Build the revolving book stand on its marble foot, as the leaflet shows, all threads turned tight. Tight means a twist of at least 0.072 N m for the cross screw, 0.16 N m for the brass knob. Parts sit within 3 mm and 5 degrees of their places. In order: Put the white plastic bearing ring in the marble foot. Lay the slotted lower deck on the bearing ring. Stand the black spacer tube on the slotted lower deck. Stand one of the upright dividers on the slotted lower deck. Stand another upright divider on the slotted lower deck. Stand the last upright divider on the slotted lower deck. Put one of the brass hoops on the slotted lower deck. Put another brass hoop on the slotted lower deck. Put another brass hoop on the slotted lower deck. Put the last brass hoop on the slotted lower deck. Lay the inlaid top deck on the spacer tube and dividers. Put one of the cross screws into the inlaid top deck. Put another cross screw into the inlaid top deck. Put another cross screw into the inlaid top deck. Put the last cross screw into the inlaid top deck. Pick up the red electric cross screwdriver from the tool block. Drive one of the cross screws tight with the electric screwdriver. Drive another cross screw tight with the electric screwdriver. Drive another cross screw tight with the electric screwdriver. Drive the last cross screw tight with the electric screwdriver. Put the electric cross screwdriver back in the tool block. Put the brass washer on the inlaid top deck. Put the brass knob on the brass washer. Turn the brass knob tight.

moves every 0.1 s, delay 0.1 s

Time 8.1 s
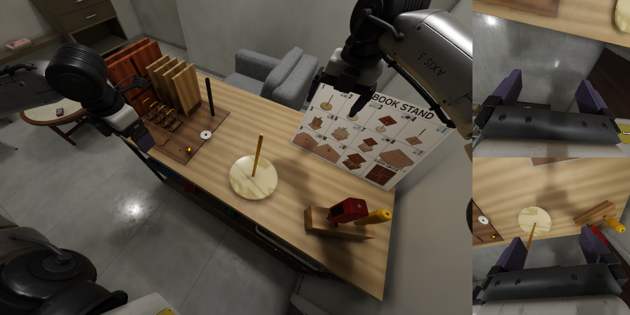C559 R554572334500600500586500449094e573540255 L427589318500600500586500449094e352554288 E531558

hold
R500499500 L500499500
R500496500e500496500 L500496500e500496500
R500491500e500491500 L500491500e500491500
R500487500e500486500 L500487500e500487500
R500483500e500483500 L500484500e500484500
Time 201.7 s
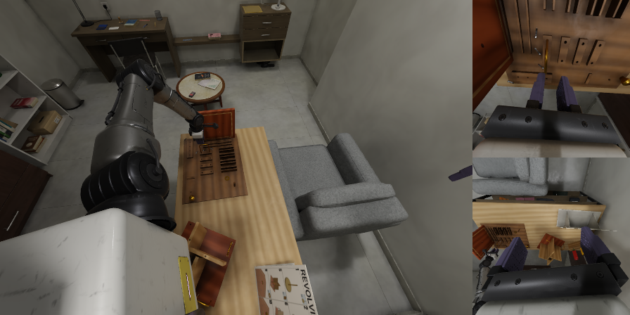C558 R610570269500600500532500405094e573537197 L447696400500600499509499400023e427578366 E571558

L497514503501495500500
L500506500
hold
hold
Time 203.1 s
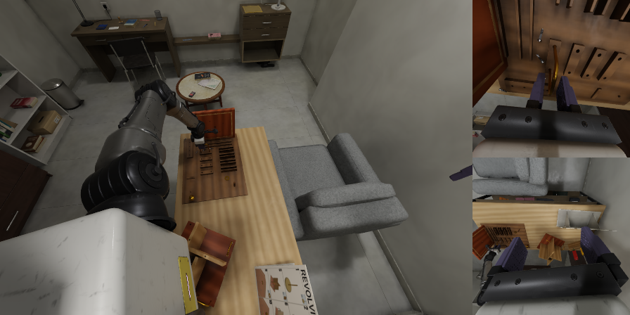C558 R610569269500600500532500405094e573537197 L446709401500600500513500401023e432591365 E571558

L500500500500500500476
hold
L500500500
hold
hold
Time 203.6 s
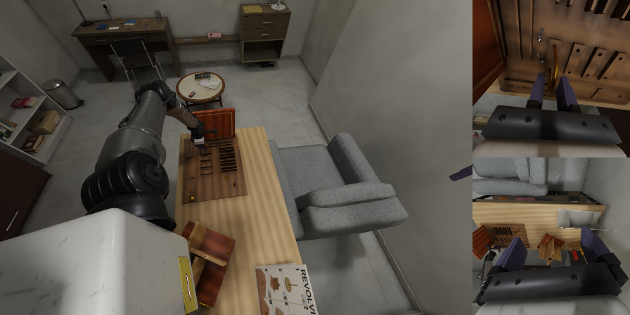C558 R610569269500600500532500405094e573537197 L446709401500600500513500401018e432591365 E571558

hold
hold
hold
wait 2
L500486500
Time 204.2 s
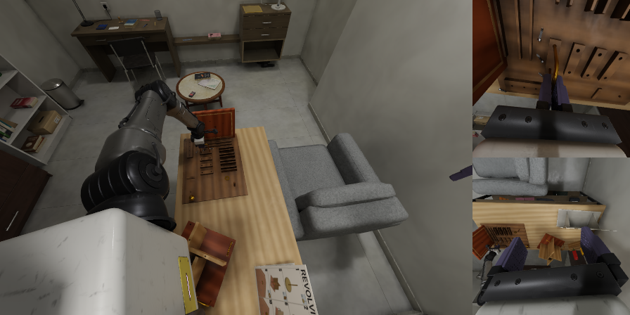C558 R610569269500600500532500405094e573537197 L446709401500600500513500401005e433591365 E571558

L500472499
L500460496500501500500
L500455488500503500500
L501457472500505500500
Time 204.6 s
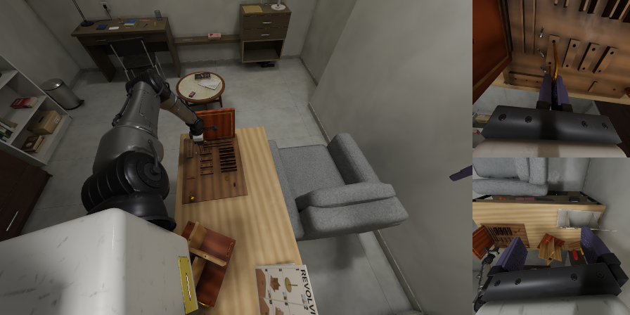C558 R610569269500600500532500405094e573537197 L446696400499600501512501401005e426575366 E571558

L500464456499506500500
L500472445499506499500
L500479441499506499500
L499485439499506500500
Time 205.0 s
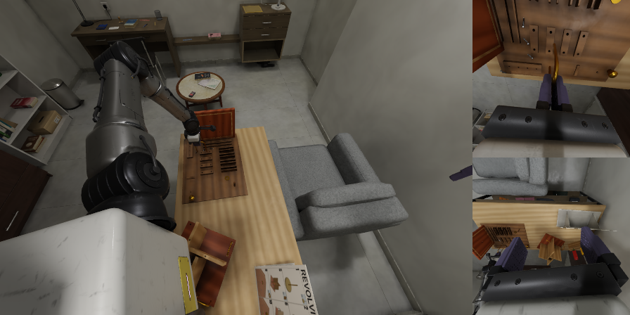C558 R610569269500600500532500405094e573537197 L446681380500600501503501400005e418558363 E571558

L498490437499506500500
L496496437500506500500
L496501438500506500500
L496504438499506500500
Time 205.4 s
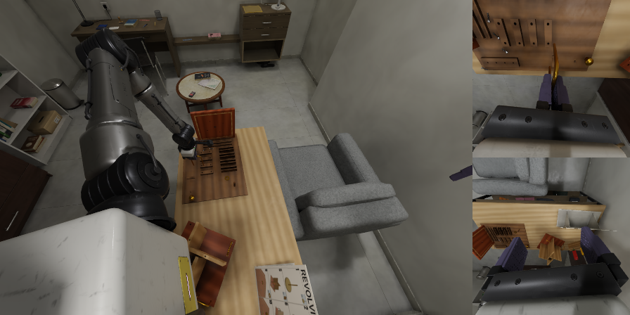C558 R610569269500600500532500405094e573537197 L444678353499600501494501400005e415556362 E571558

L496507438499506500500
L497509438500506500500
L499510438500507499500
L500512440500507500500
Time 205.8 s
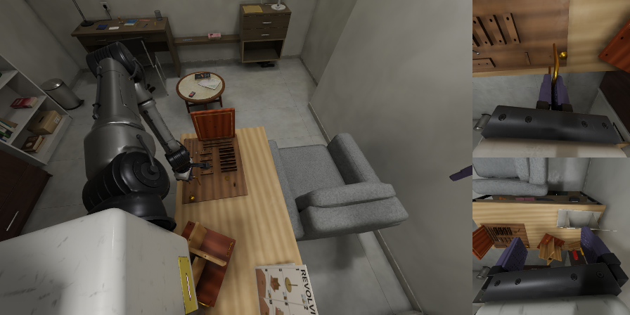C558 R610569269500600500532500405094e573537197 L443681327500600501485501401005e420569364 E571558

L501514440499507500500
L503516441499508500500e535563499
L503517444500508500500e538567493
L506520453500507500500
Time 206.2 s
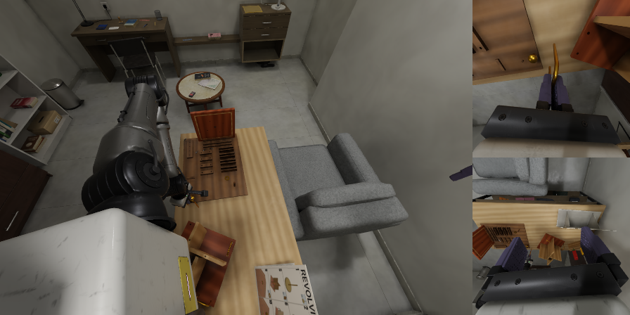C558 R610569269500600500532500405094e573537197 L443687301500600500474500404005e434595364 E571558

L505522464500506500500
L504520476500505500500
L503515486500504500500
L502508494
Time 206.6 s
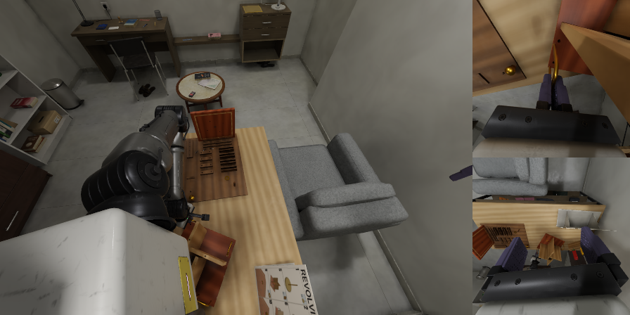C558 R610569269500600500532500405094e573537197 L445696286500600500466500406005e442612358 E571558

hold
hold
hold
hold
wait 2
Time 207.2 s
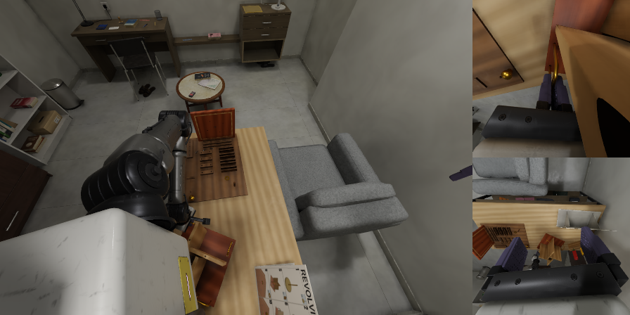C558 R610569269500600500532500405094e573537197 L446697286500600500465500406005e443613358 E571558

L500501500
L499503500
L499505500
L499506500
L499506500
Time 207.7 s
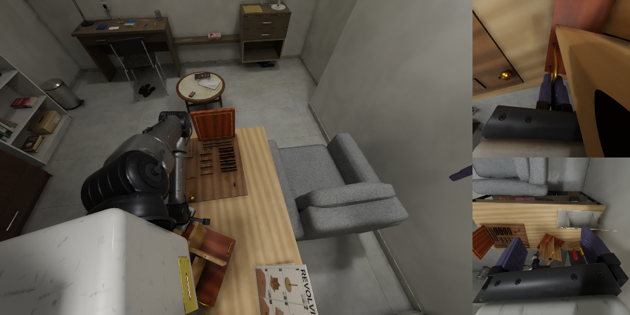C558 R610569269500600500532500405094e573537197 L445699286500600500465500406005e443614357 E571558

L500505500
L500505500
L500505500
hold
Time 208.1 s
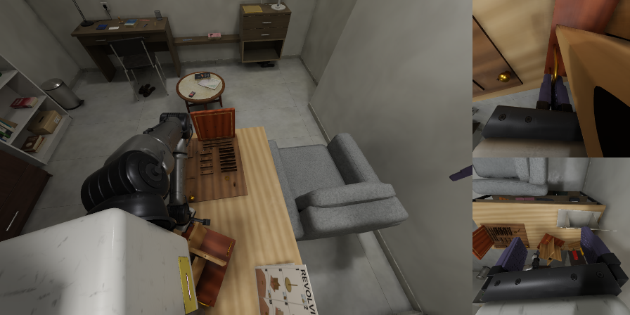C558 R610569269500600500532500405094e573537197 L445702286500600500465500406005e443615357 E571558

hold
L500500500500500500510
L500500500500500500507
hold
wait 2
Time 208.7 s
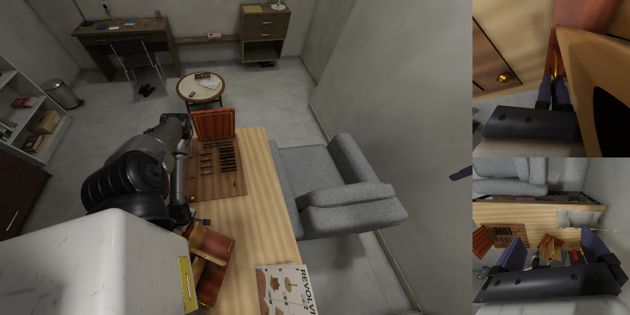C558 R610569269500600500532500405094e573537197 L445702286500600500465500406014e443615357 E571558

hold
hold
hold
L500500500500500500518
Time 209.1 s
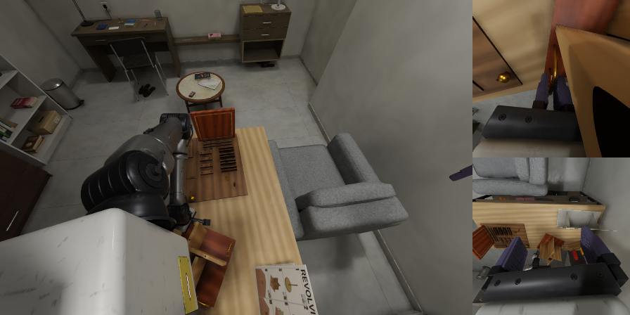C558 R610569269500600500532500405094e573537197 L445702286500600500465500406012e443615357 E571558

hold
hold
hold
hold
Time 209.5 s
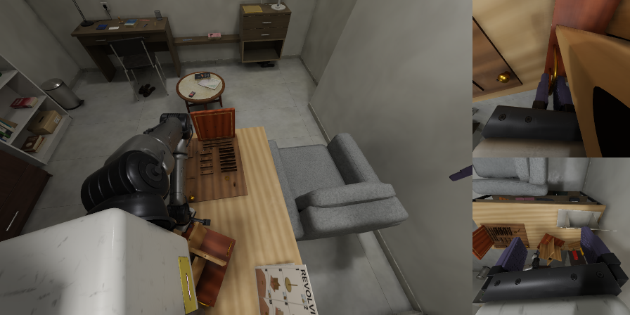C558 R610569269500600500532500405094e573537197 L445702286500600500465500406020e443615357 E571558

hold
hold
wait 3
L500487500
L500474503500500500506e496484508
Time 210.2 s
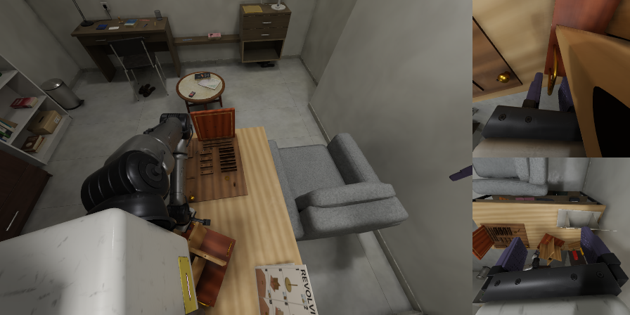C558 R610569269500600500532500405094e573537197 L445701286500600500465500406030e443614357 E571558

L504469520
L509470538
L512473550
L513477553500499500500
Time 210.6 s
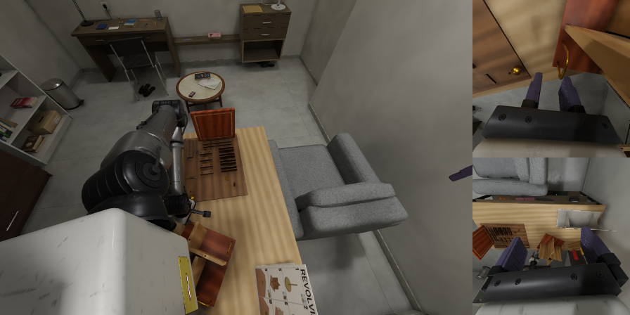C558 R610570269500600500532500405094e573537197 L448688297500600500465500406036e435594365 E571558

L513479555
L513480556
L513480556
L513480556500499500500
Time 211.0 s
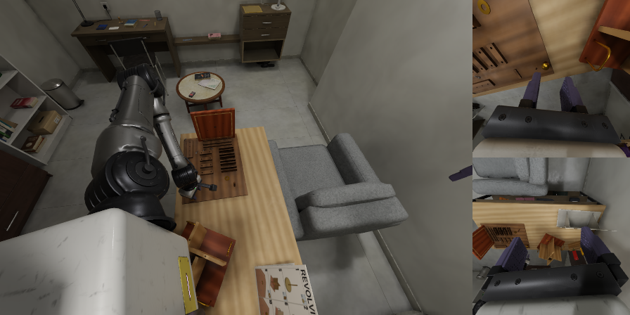C558 R610570269500600500532500405094e573537197 L454679320500600500466500406036e420570365 E571558

L513480556
L514480555500499500500
L514479554500499500500e485483491
L513479555500499500500
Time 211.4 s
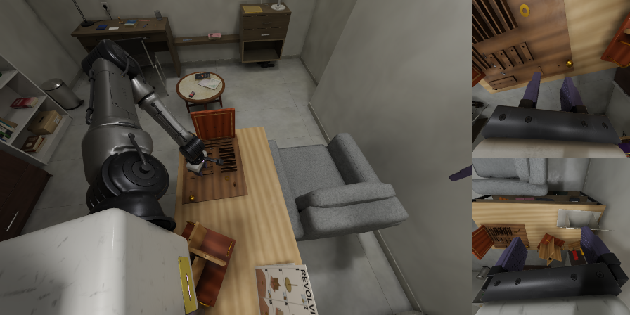C558 R610570269500600500532500405094e573537197 L460670345500600500467500406036e412558361 E571558

L513479555500498500500
L513478554500498500500
L514477554500497500500
L514477554501497500500
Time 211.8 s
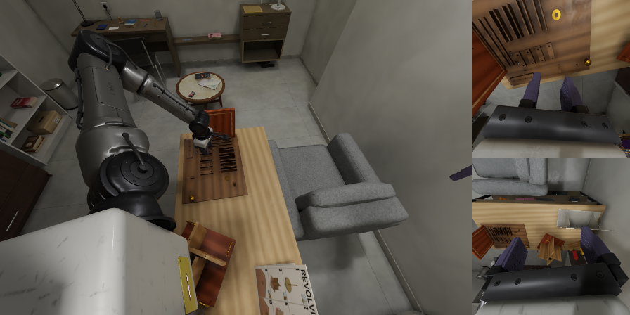C558 R610569269500600500532500405094e573537197 L466660369500600500470500405036e410555359 E571558

L515476553501496500500
L514475553500495500500
L514477554500493500500
L515480555500492500500
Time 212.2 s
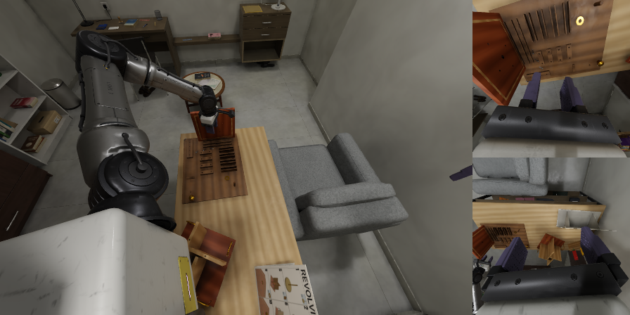C558 R610569269500600500532500405094e573537197 L472649392500600500477500403036e413558361 E571558

L514488556501491500500
L513496557501489500500
L512507556500487500500
L511516553501487501500
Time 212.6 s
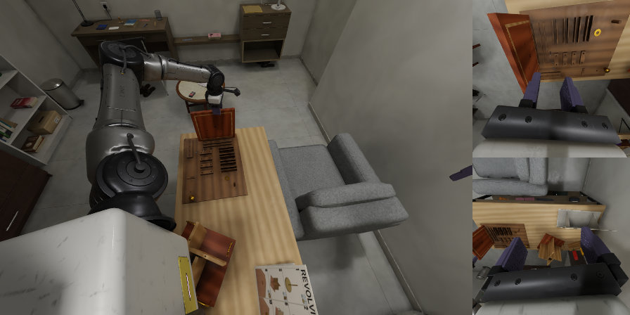C558 R610569269500600500532500405094e573537197 L478645417500600499492499400036e426568366 E571558

L509522543501488501500
L506525532501489501500e541528505
L503524520501491501500e532519501
L501519510502493501500
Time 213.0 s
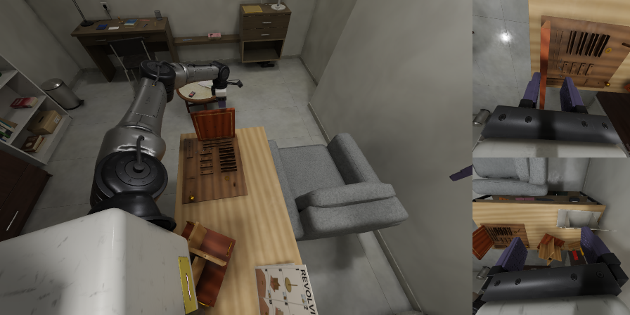C558 R610569269500600500532500405094e573537197 L482654434500600499509499400036e443580369 E571558

L499511503
L499504501501499500500
hold
hold
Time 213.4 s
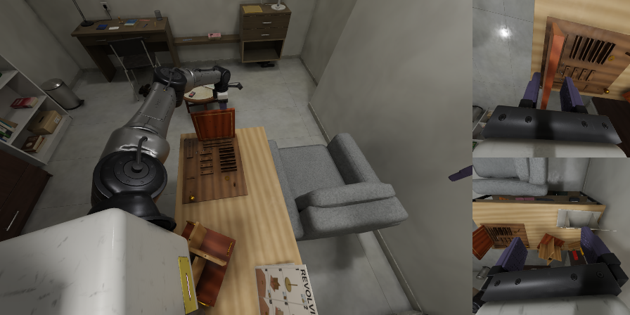C558 R610570269500600500532500405094e573537197 L482658435500600500514500401036e445582369 E571558

hold
hold
hold
L491504498
L482509497
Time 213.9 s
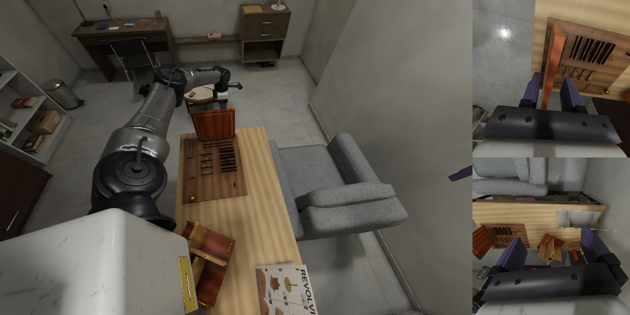C558 R610570269500600500532500405094e573537197 L481659435500600500514500401036e444582369 E571558

L476511497
L476512496
L479514496
L484518497
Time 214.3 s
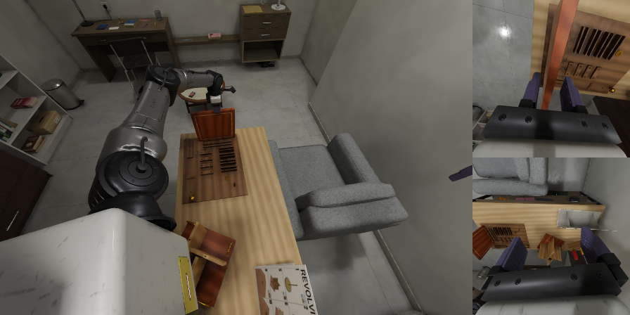C558 R610570269500600500532500405094e573537197 L471665434500600500514500401036e438581368 E571558

L492522499
L497523500
L500520500
L500515500
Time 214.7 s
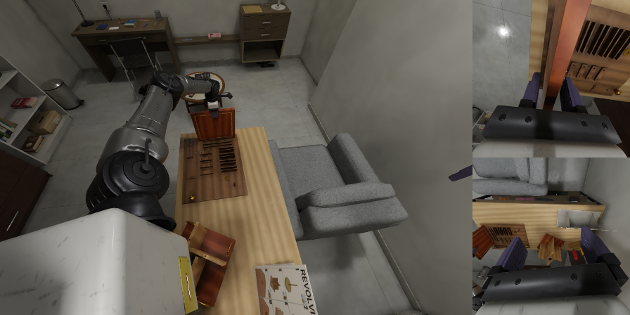C558 R610570269500600500532500405094e573537197 L468674433500600500514500401036e442587368 E571558

L500508500
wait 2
L500500500500500500464
hold
L500500500
hold
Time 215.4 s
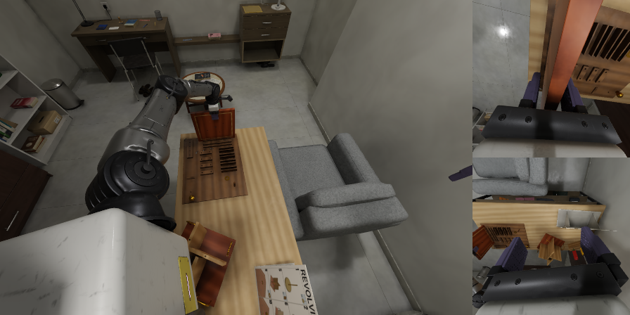C558 R610570269500600500532500405094e573537197 L468676433500600500514500401036e443589367 E571558

hold
hold
hold
hold
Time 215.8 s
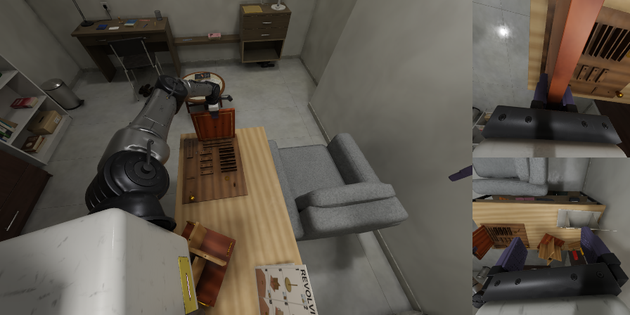C558 R610570269500600500532500405094e573537197 L468676433500600500514500401016e443589367 E571558

hold
hold
L500487500
L500474500
L498458500
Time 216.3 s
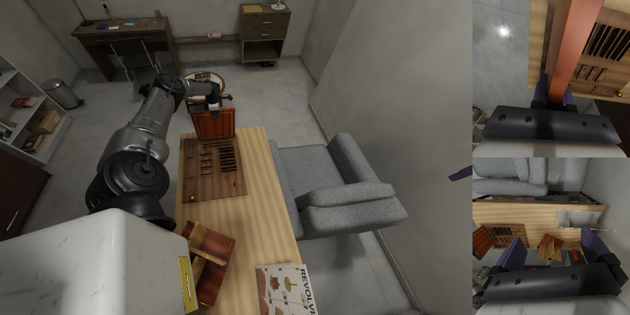C558 R610570269500600500532500405094e573537197 L468671433500600500514500401016e440585368 E571558

L495449497
L487449488
L478456477
L469471467e455458486
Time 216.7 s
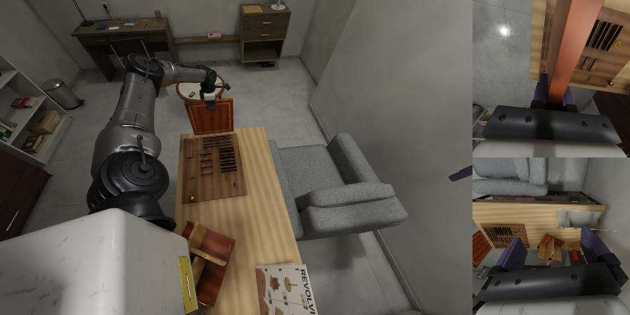C558 R610570269500600500532500405094e573537197 L463652427500600501514501401016e424567366 E571558

L465488463
L471516470
L482538484
L503541504
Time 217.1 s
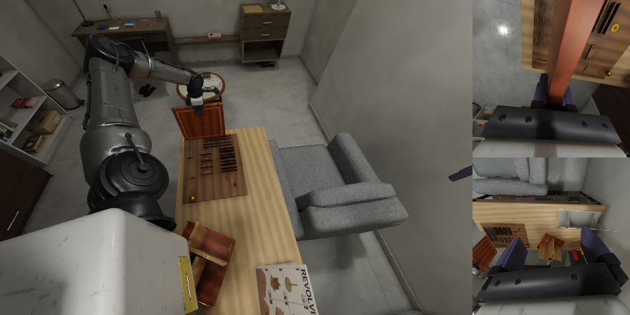C558 R610570269500600500532500405094e573537197 L452658415501600500514500401016e416560362 E571558

L519531522
L531511535
L535493538
L529479532
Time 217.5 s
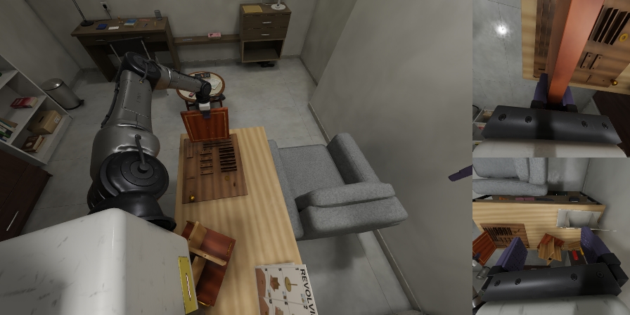C558 R610570269500600500532500405094e573537197 L463665427499600499514499401016e430574367 E571558

L520473522
L510474512
L505480506500500500500
L501488503
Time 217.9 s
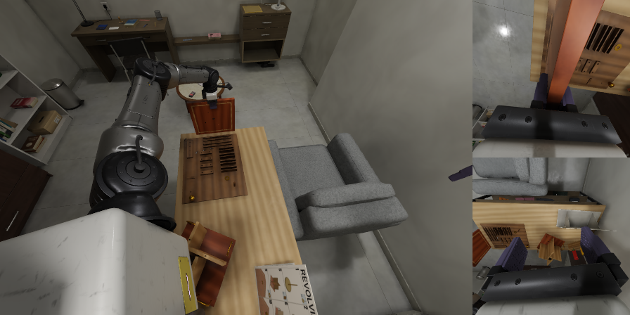C558 R610570269500600500532500405094e573537197 L468656433499600500514500401016e433575368 E571558

hold
hold
hold
B497500499
B490502496
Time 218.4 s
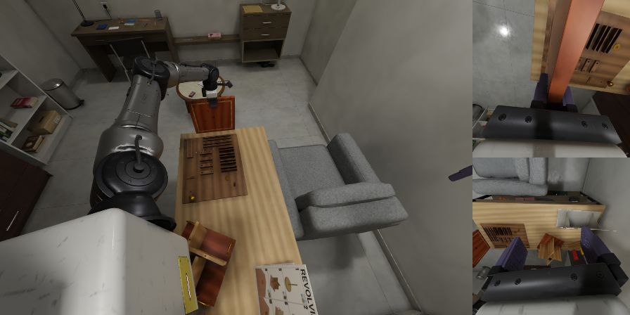C558 R610570269500600500532500405094e572537197 L468655433500600500514500401016e433575368 E571558

B480505493
B469507489
B458508486
B450509483
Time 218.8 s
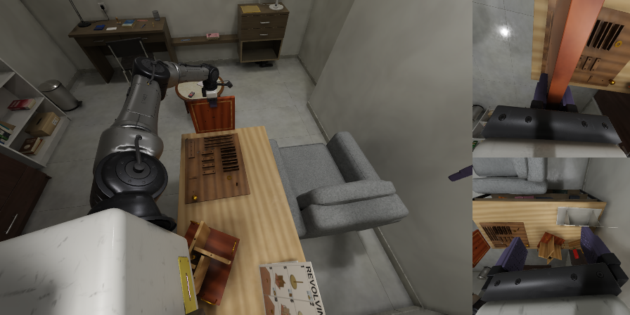C558 R609574266500600500531500405094e569541194 L470659433500600500512500401016e432579368 E571558

B444510481
B439510479
B436510478
L500498500 B434509477
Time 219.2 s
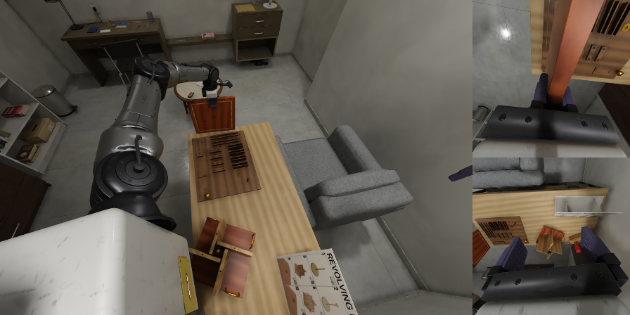C558 R601573269500600500530500405094e559540196 L462658436500600500512500401016e424578371 E571558

B435507477
B438506478
B441505480
B447504482
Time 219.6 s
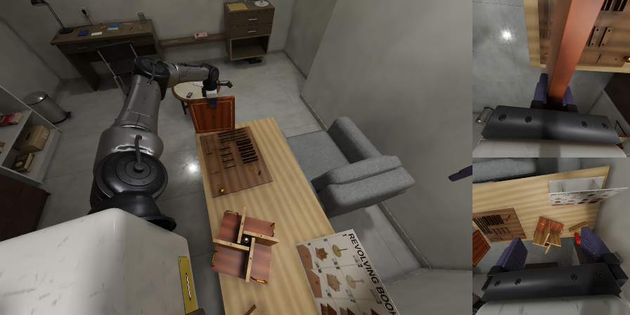C558 R606572268500600500532500405094e565539195 L465657433500600500513500401016e428577367 E571558

B455502485
B464501488
B474501491
B485500494
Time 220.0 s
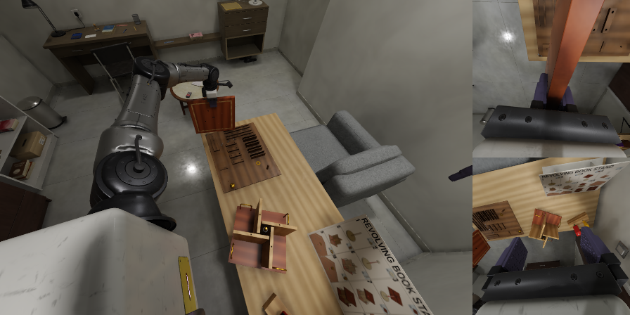C558 R606571270500600500532500405094e568538198 L465656435500600500514500401016e429576370 E571558

hold
hold
hold
hold
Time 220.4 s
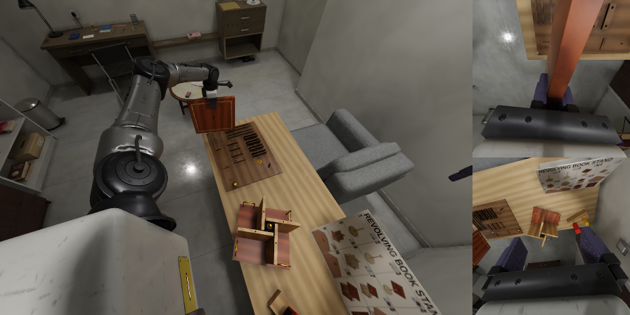C558 R609574275500600500533500406094e573541203 L466659438500600500515500401016e431579372 E571558

hold
hold
L502486496495501499500
L505475489489502499500
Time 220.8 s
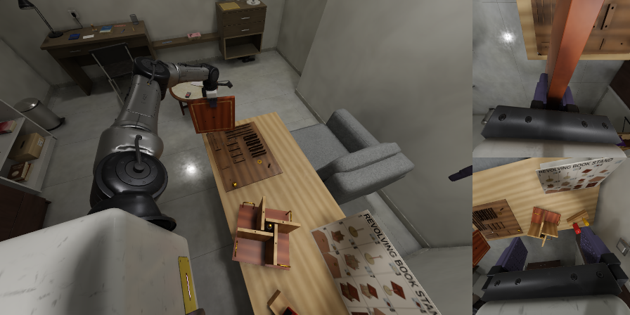C558 R609574275500600500533500406094e573541203 L465659437500600499515499401015e431579372 E571558

L511469476485503498500
L518469462481504497500
L523474451479504498500
L526479446478504498500
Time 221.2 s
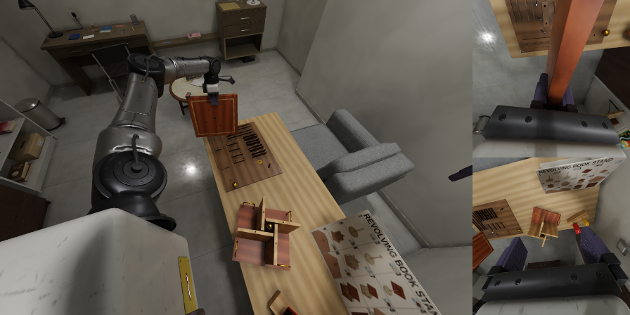C558 R609574275500600500533500406094e573542203 L471647424502596473510473404016e428576371 E571558

L528482443478504498500
L527484442477504499500
L527486442477504499500
L528488441477504499500
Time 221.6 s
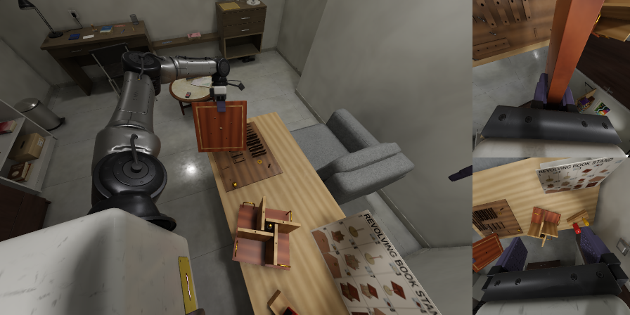C558 R609574275500600500533500406094e573541203 L483640400502583444504444417016e428575371 E571558

L528491441478505500500
L529493442478505501500
L529495442478504501500
L529496442477504501500
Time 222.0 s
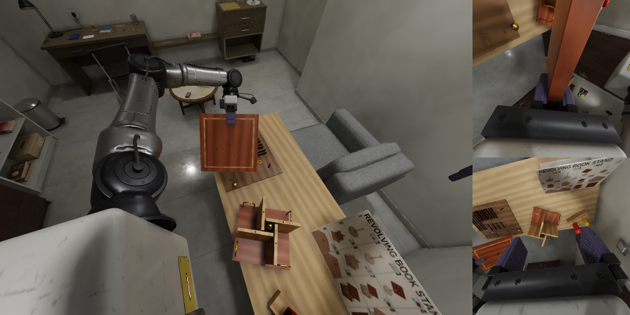C558 R609574275500600500533500406094e573541203 L495638375498561421499421439016e432579372 E571558

L529498442478504501500e524516503
L529500443478504501500
L529502444479504502500
L529506444481504502500
